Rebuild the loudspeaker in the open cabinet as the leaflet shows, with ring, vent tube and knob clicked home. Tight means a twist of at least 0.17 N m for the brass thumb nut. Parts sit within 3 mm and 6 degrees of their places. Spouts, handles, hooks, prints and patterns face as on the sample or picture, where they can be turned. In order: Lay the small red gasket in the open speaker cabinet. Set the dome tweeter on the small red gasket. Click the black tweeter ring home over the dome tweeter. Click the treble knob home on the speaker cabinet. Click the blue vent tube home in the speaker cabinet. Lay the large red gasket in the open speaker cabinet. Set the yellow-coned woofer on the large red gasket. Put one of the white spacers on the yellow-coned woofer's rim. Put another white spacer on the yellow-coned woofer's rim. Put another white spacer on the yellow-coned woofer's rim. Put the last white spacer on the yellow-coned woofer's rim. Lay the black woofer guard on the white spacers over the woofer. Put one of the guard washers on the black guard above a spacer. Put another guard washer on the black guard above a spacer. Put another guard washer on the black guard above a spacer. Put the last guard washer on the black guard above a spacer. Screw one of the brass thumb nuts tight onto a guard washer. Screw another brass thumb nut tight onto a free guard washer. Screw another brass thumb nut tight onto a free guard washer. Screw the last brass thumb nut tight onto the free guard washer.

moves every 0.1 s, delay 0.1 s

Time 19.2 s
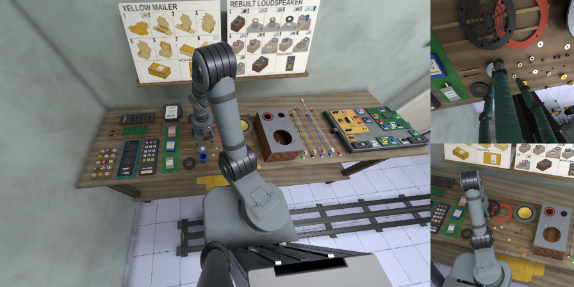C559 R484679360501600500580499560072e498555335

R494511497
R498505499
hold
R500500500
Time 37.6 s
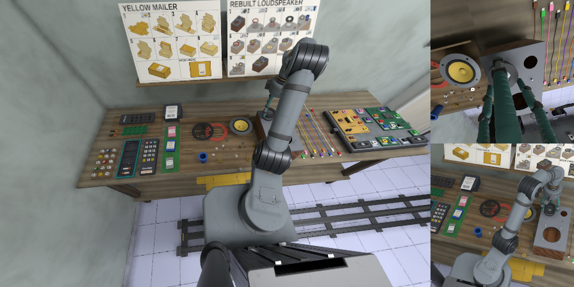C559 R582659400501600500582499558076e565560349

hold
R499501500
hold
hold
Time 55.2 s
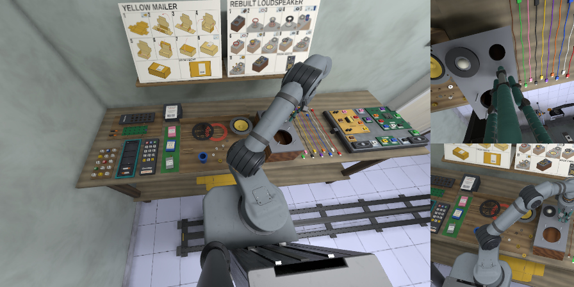C559 R605660389500600500581500558028e567572346

R500500500500500500472
hold
hold
hold
hold
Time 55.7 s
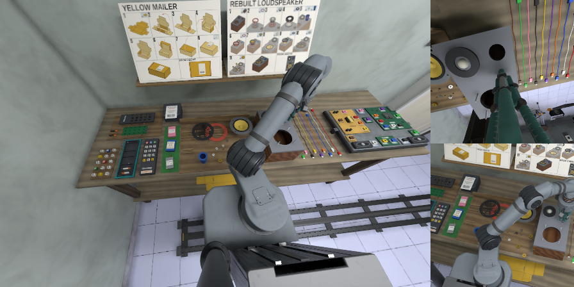C559 R605660389500600500581500558006e567572346

hold
R500501500
R500503500
R500506500
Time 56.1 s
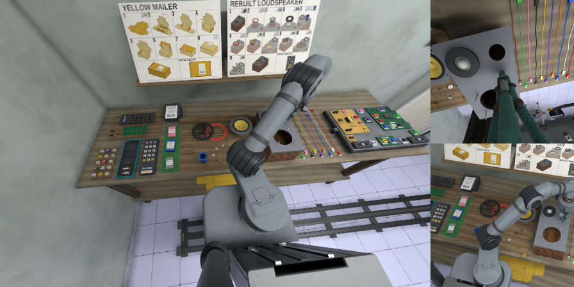C559 R605661389500600500581500558002e567573346

R500508500
R500509500
R500511500
R500514500
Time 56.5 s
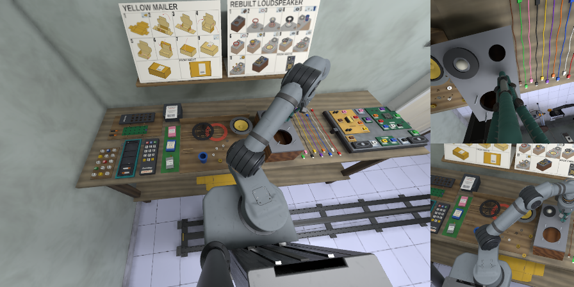C559 R606662390501600501581499558002e568573347

R500517500
R500519500
hold
hold
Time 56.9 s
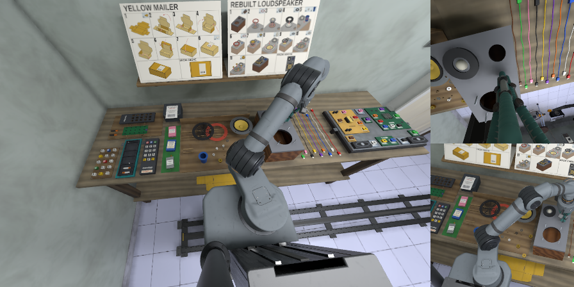C559 R606662390501600501581498558002e568573348

hold
R500513500
R500506500
R499495500
R496482499
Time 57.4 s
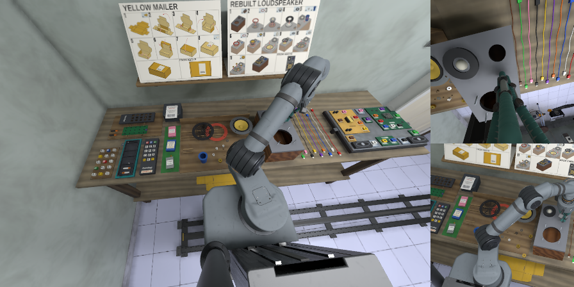C559 R605662389501600501581499558002e567573347

R489469495e488486492
R479466491500500500540
R466474487500500500540
R457483483499500500540
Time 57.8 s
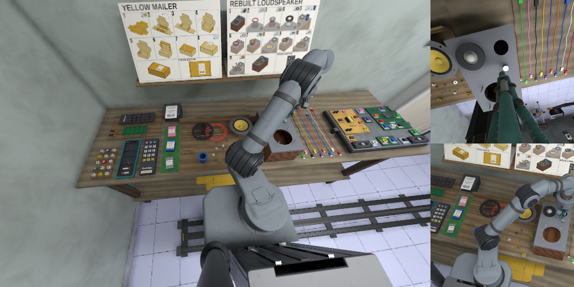C559 R599650386500600501581499558005e559565341

R451490480499500500540
R449496479499500501540
R449501479499500501540
R450504480499500500533
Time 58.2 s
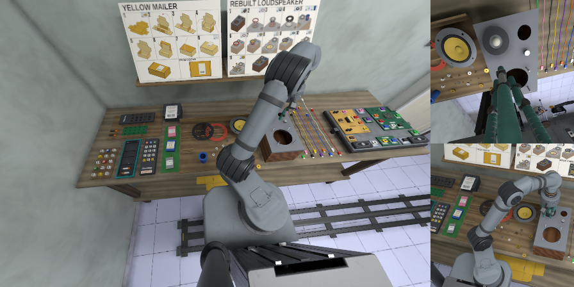C559 R578647378500600501581499558038e542556331

R449506480
R449507479
R450508480
R451510480
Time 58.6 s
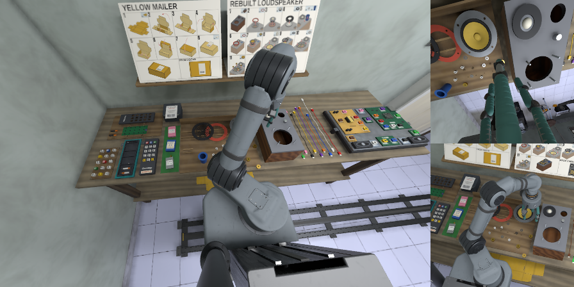C559 R556649369501600501581499558066e527552321

R451512480
R451512480
R451512480
R451513480e475501481
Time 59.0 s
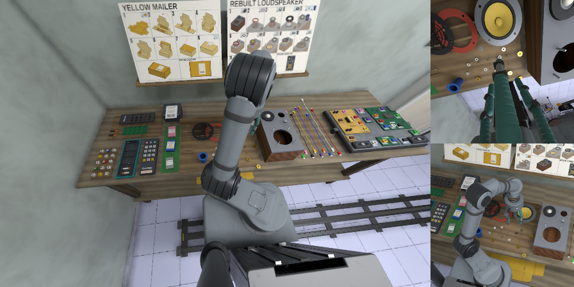C559 R535654360501600500581499558066e516550312

R451514480
R451515480
R452516481
R452517482
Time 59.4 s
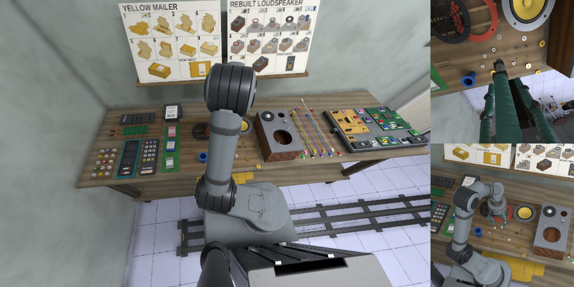C559 R516660353501600500581499558066e508550307

R453517481
R454517481
R461516484
R469514487
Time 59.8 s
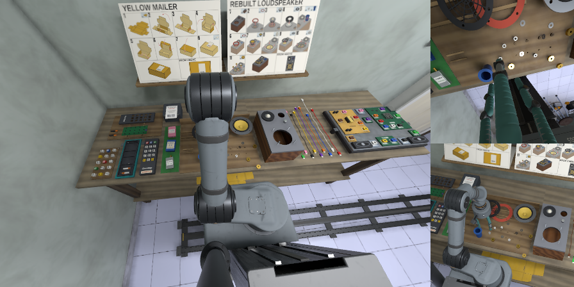C559 R493669344501600500581500558066e497553303

R479510491
R487507495
R494504498
hold
